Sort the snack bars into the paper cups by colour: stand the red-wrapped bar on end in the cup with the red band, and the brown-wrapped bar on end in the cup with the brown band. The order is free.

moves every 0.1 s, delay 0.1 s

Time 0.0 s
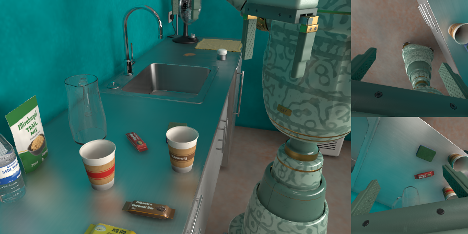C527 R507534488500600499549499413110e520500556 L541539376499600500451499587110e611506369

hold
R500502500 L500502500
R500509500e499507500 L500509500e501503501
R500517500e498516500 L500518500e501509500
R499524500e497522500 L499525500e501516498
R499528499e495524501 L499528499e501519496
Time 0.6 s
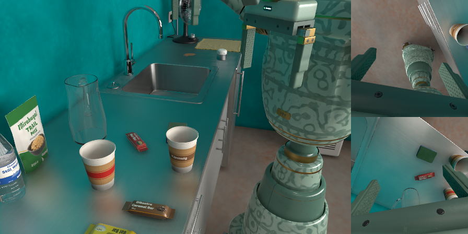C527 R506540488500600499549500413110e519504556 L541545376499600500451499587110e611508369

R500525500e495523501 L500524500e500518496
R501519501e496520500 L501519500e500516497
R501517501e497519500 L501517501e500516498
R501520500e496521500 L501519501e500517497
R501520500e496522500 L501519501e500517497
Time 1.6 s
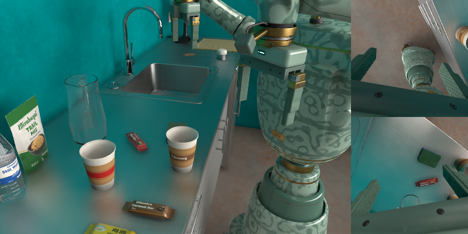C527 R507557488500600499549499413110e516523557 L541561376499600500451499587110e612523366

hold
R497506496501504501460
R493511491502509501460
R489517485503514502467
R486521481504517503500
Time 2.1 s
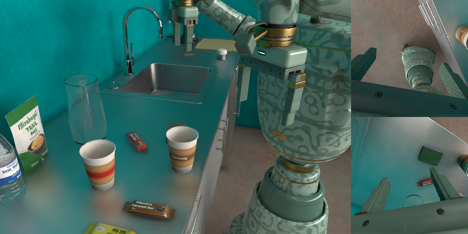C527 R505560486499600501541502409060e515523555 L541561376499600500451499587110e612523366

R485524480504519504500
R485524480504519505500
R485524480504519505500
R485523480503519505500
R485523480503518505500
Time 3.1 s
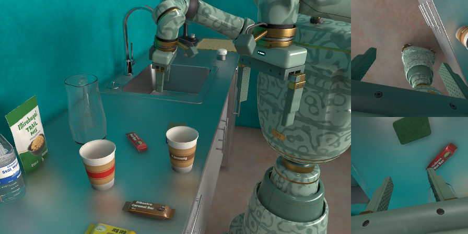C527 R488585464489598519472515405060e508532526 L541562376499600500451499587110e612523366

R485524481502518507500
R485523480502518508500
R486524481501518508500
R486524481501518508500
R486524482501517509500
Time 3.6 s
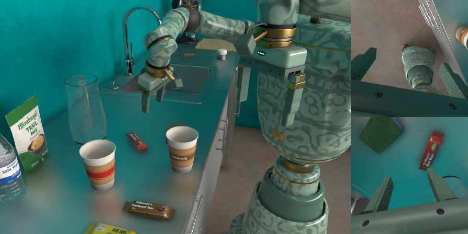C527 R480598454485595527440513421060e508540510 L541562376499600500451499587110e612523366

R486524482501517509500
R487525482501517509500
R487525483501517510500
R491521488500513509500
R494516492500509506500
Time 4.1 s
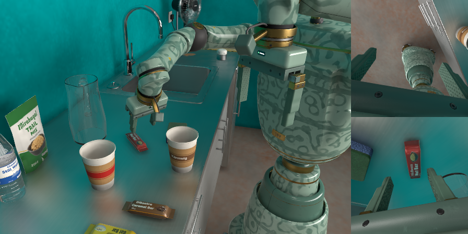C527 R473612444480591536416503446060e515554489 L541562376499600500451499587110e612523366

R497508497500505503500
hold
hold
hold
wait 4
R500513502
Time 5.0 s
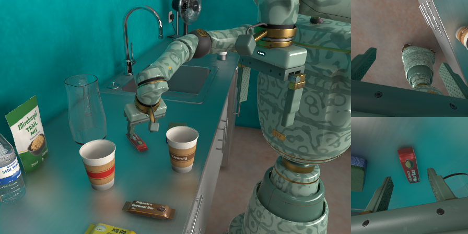C527 R472615443479591537414500449060e517556487 L541562376499600500451499587110e612523366

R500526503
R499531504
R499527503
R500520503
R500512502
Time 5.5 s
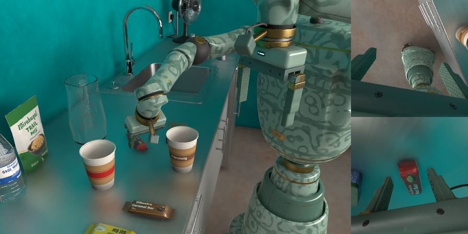C527 R472627444479591537414501450060e516564487 L541562376499600500451499587110e612523366

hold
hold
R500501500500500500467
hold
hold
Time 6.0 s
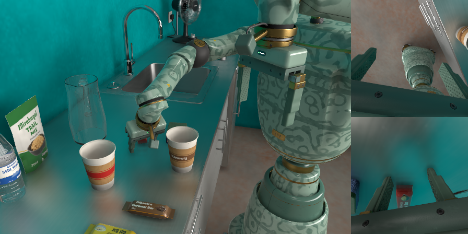C527 R472629445479591537414500450058e516565487 L541562376499600500451499587110e612523366

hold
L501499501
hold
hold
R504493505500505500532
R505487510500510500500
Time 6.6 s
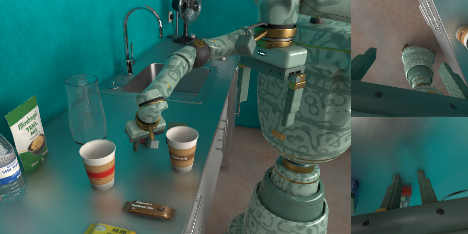C527 R471629444478591536414500449028e516565487 L541562376499600500451499587110e612523366

R502485518500514500500
R499490525500516499500
R497500523500513499500
R498508516500509500500
R500511509501505500500
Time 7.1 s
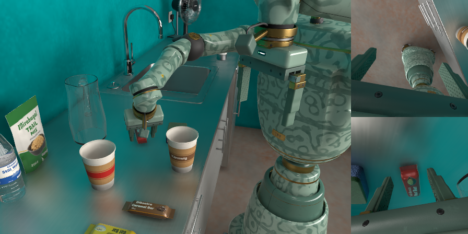C527 R471626454488591540404500472060e511562495 L541562376499600500451499587110e612523366

R500508504
R500504502500500500500
R500501501
hold
R501500500500500500468
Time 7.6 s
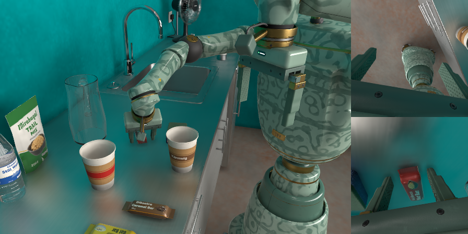C527 R471628456489591541403500474060e511563495 L541562376499600500451499587110e612523366

hold
hold
R500499500
hold
R500499500500500500493
R501499501500500500504
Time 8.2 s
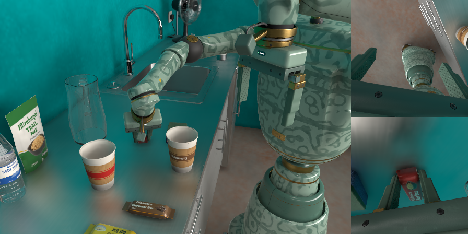C527 R471629456489591541403500474032e511563495 L541562376499600500451499587110e612523366

hold
hold
hold
hold
R500491498497501502500e496498507
R499481496493503503500
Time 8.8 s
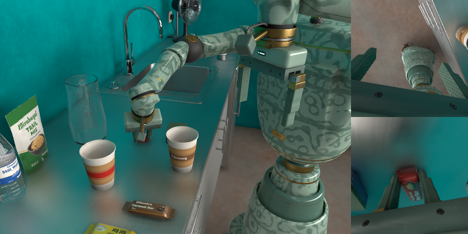C527 R471627455489591540403499475032e510563496 L541562376499600500451499587110e612523366

R497473492489505505500
R495471488485507506500
R494469484483507507500
R493469482483507507500
R492470480483508506500
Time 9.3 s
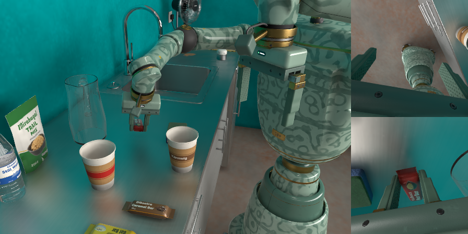C527 R469614450483597519402485487032e507557505 L541562376499600500451499587110e612523366

R491471479483508505500
R491472478483508505500
R491472477482507505500
R491473476482507505500
R490473476482507504500
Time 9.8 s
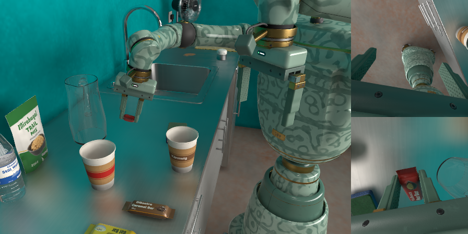C527 R463597437474596489404475509032e505553509 L541562376499600500451499587110e612523366

R490474475482507503500
R490474474482507503500
R489475473482507502500
R489475472481507502500
R489476472481507502500
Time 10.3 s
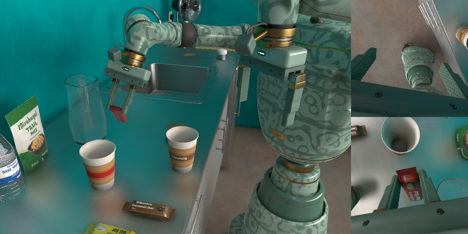C527 R458585424468588465407477528032e506553508 L541562376499600500451499587110e612523366

R488477471481506501500
R488479471481506501500
R488481470481506501500
R487485468481505500500
R487490468481505500500
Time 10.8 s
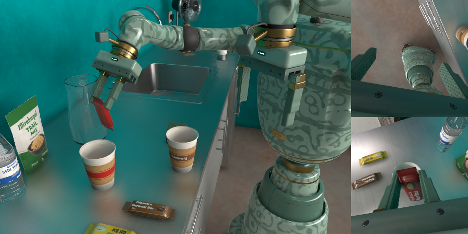C527 R451574407462569439411491546032e510556499 L541562376499600500451499587110e612523366

R490498474484504500500
R493504483488503500500
R497504492
hold
hold
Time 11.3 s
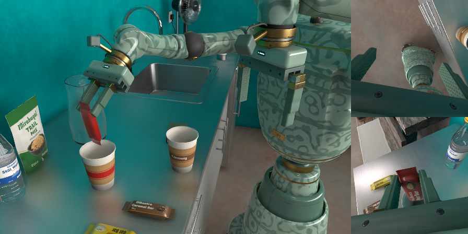C527 R447574399459558430414500550032e512560494 L541562376499600500451499587110e612523366

R501500501500500500500
R500500501
R500501501
R501508500
R501520500
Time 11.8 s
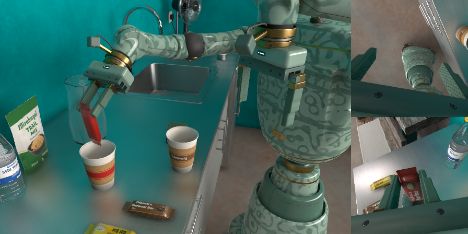C527 R448575399459558430414500550032e512560494 L541562376499600500451499587110e612523366

R500532500501500499500
R500540500
R501544500
R502543501
R501534501
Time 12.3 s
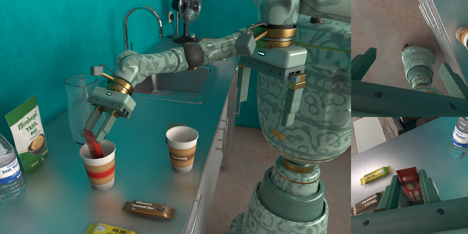C527 R447594398459559431414500551032e511569495 L541562376499600500451499587110e612523366

R501525501
R501515500
R500508500500500500510
R501503500500500500507
R501501501
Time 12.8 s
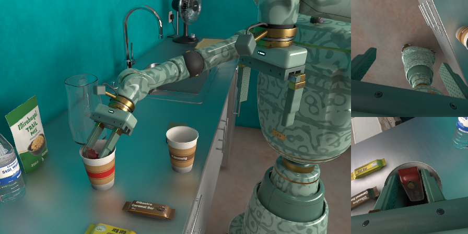C527 R447604398459559430414500551042e512576495 L541562376499600500451499587110e612523366

hold
hold
hold
R501489503e497500504 L494506500501503503460
R502477507e493497510 L486514500501506506460
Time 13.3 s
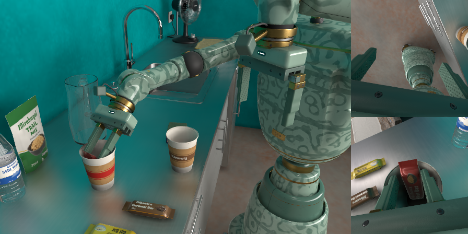C527 R448604399459559431414500551039e512576495 L541562376499600500452499587110e612523366

R502468514 L479523500501509510460
R503463522 L474527500501511512479
R502463529 L471529500501512513500
R502466534 L471530500501512514500
R501471538 L471531500500512515500
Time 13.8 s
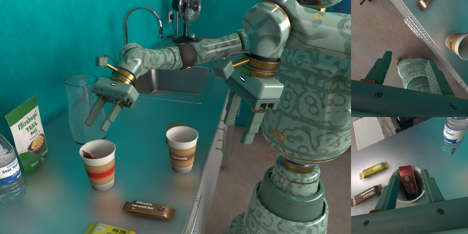C527 R448585411459559431414500551039e505572511 L527577376478597505472489595060e609538360

R501474541 L471530499499512515500
R501477543 L471529499499511514500
R501479542 L471530500498511514500
R501482534 L471530500498511515500e496527497
R502486524 L472530500497511515500
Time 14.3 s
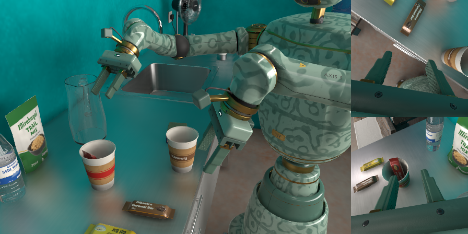C527 R449575431459559430414500551039e501569527 L513591375458590509493487599060e607551358

R502492512 L473530499497511515500
R501497504 L473531500496510515500
L473530500496510516500
L475529500495509515500
L481525501496507512500
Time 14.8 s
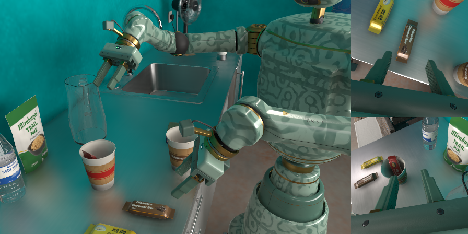C527 R449572435459559430414500551039e501568533 L498607375438577514515494599060e604566358

L487518501497505509500
L493510501498503506500
L498503500
hold
hold
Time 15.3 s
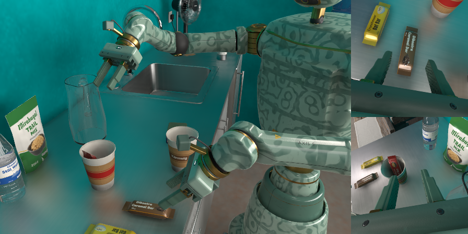C527 R449572435459559430414500551039e501568533 L493614375431571515521500598060e603574359

hold
hold
hold
L501498500
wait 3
L496512501
L492523502
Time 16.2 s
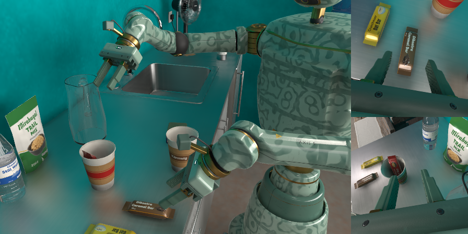C527 R449572435459559430414500551039e501568533 L493614375431571515521500598060e604574359

L492527503
L494522502
L496516501
L497509501
L499505501
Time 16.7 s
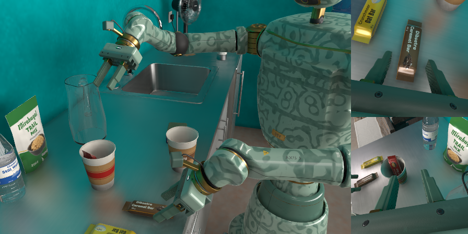C527 R449572435459559430414500551039e501568533 L489625375431571515521500598060e600580362

hold
hold
L501499500500500500467
hold
hold
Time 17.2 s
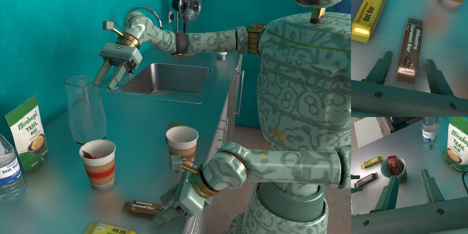C527 R449572435459559430414500551039e501568533 L489626376431571515521500598043e599581363

hold
hold
L500499500500500500493
L500499500500500500504
hold
L501499501
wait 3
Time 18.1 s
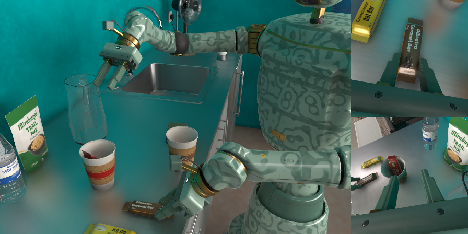C527 R449572435459559430414500551039e501568533 L489626376431571515521500598032e599581363

L501491500497501499500
L501483500493503498500e497484498
L501476501488506497500
L502474502485509496500
L502473503484510495500
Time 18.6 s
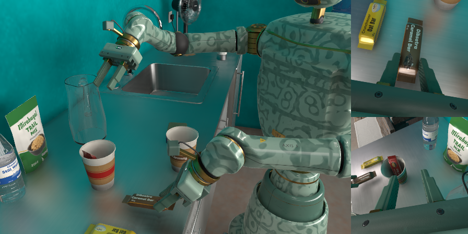C527 R449572435459559430414500551039e501568533 L489619376434575510527512595032e598575362

L503473504484510495500
L503473506484509494500
L503474507484510494500
L503474509484510494500
L504474509485510493500
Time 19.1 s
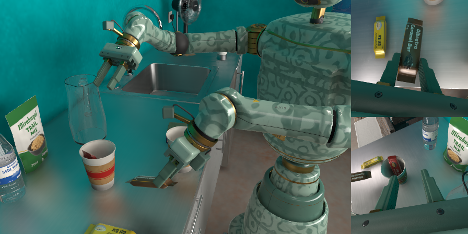C527 R449572435459559430414500551039e501568533 L491606378443582498546534582032e594564364

L504475511485511493500
L504476511485511493500
L505476513485511492500
L505476514486511491500
L505478515487511491500
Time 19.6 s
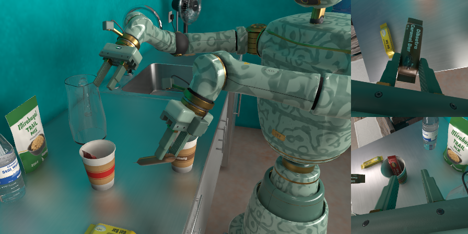C527 R449572435459559430414500551039e501568533 L493593385453587485566546559032e588554369

L505479516487511491500
L505479516487511491500
L506479517487511491500
L506480519487511490500
L506482520487511490500
